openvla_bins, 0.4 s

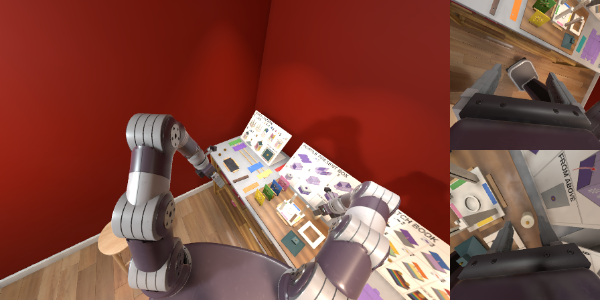R 550 358 867, -4 55 84, 97 -18 17, 52. L -47 143 739, 42 66 63, 60 32 -73, 94. Base. Camera 968, 0 -71 -71

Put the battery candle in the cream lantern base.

130 147 148 127 127 129 123 128 128 128 128 128 128 255 128 128 128
